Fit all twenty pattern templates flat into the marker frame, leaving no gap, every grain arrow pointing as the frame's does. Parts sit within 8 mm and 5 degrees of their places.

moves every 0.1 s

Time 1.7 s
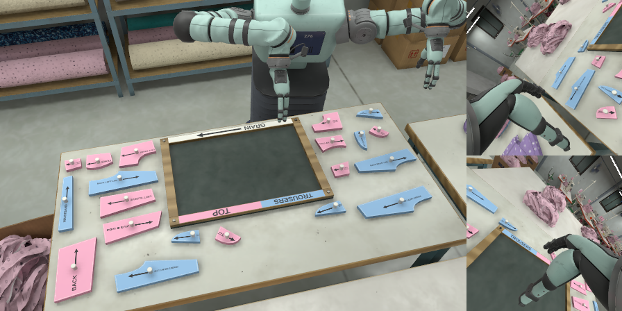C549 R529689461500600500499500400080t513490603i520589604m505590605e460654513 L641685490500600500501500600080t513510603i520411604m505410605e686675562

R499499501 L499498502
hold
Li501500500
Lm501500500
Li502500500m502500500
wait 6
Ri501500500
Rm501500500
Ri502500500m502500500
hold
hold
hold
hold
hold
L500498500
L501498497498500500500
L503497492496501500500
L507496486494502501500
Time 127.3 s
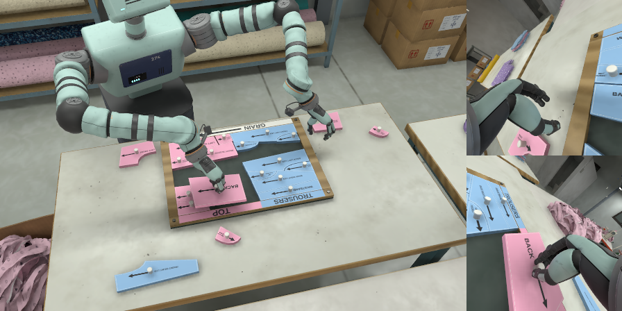C549 R484729419508600500568495427006t513527604i520544605m506546605e388672437 L565733474500600500407500538038t512486604i520435605m505435605e538666556

R530502518500487499500
R517509511500492499500i499497499
R507515505500496499500
R502511502
hold
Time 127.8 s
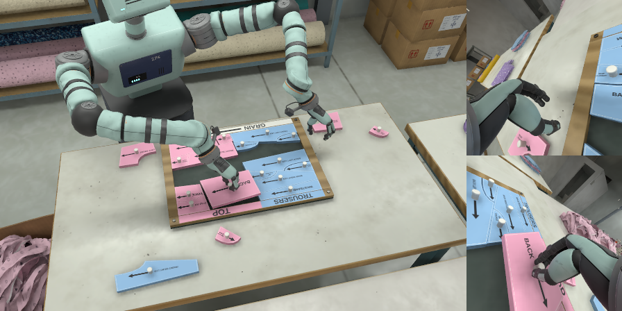C549 R491734423509600501575494435006t513527604i520545605m506546605e396677439 L565733474500600500407500537038t512486604i520435605m505435605e538666556

hold
hold
hold
R498498500
R497498499 L498497500
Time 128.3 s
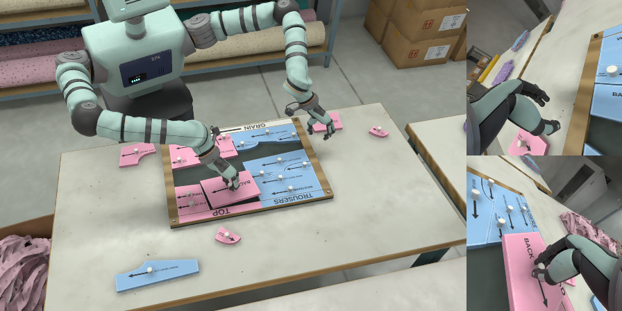C549 R491734423509600501575494435006t513527604i520545605m506546605e396677439 L565733474500600500407500537038t512486604i520435605m505435605e538666556

R497498499 L497497500
hold
hold
hold
R499498501498503502500
R500498502496506504500
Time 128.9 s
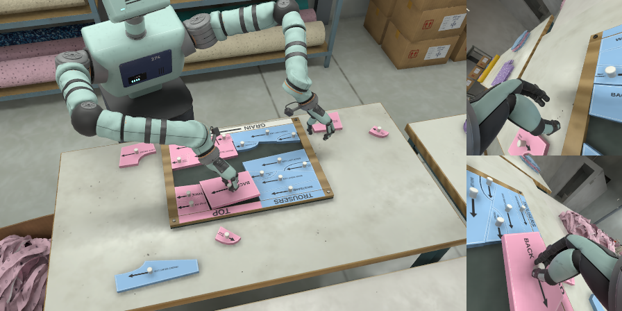C549 R491734423508600499574494433006t513527604i520545605m506546605e396677439 L565733474500600500407500537038t512486604i520435605m505435605e538666556

R500499502497505503500
R499500501
R498502501
R497504501
R497503500t500504499
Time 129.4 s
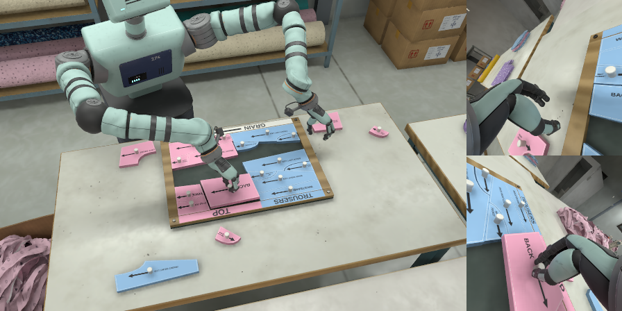C549 R491736423505600497571494430006t513527604i520545605m506546605e399676440 L565733474500600500407500537038t512486604i520435605m505435605e538666555

R497500499
R498501500499500501500
R499504501498500503500
R499505500498500504500
R499504498
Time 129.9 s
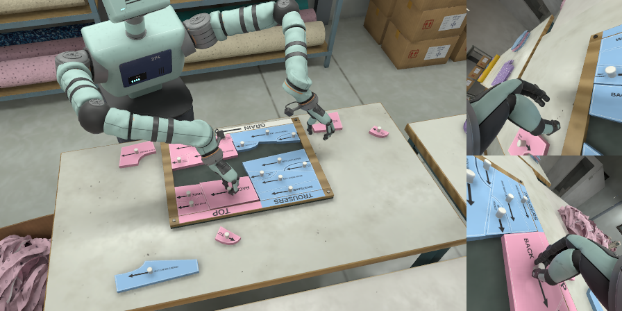C549 R491739422501600494572496431006t513527604i520545605m506546605e400677441 L565733474500600500407500537038t512486604i520435605m505435605e538666556

R499501499499500501500
R498499500
hold
R498498500
Rt500503500i500498500
Rt500501500i500499500m500499500
Rt500499500i500501500m500501500
Rm500502500
R498499500501500500500t500498500i500502500m500503500
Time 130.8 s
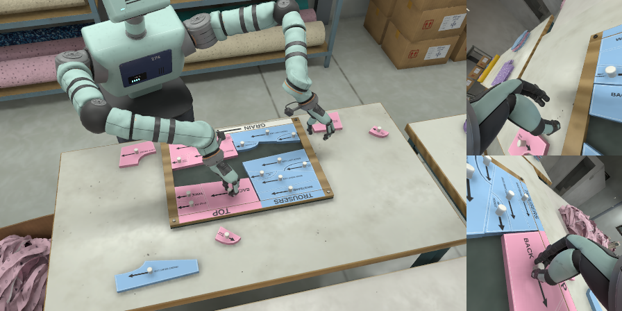C549 R491739422500600494572496431008t513526605i520546606m506547605e401677441 L565733474500600500407500537038t512486604i520435605m505435605e538666555

Rt500497500i500503500m500503500
R498497501t500495500i500507500m500507500
R499487501503500500500t500490500i499513500m500512500
R498479500505500500500t500489500i500515500m500514500
R491482495504501500500t500493500i500512500
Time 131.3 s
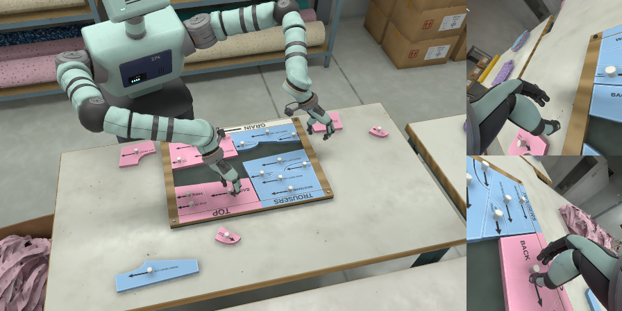C549 R491736422500600497572498430026t513518605i520556606m506557605e400675441 L565733474500600500407500537038t512486604i520435605m505435605e538666556

R482490488502502500500t500498500
R468494476500505500500
R456497466500507500500
R451499462500508500500
R450499462500508500500
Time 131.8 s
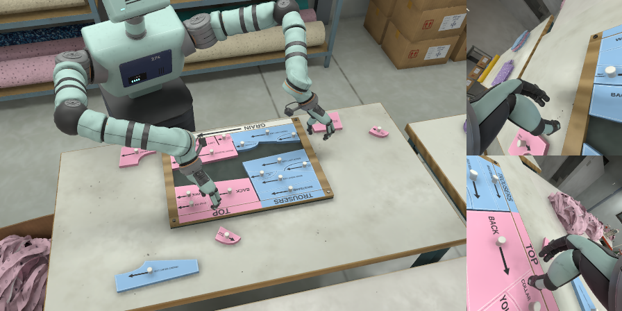C549 R473733407500600500564500424038t513514605i520565606m506565605e385673435 L565733474500600500407500537038t512486604i520435605m505435605e538666556

R450498462500508500500
R450498462500508500500
R451498462500508500500
R450498462500508501500
R450499462500508501500
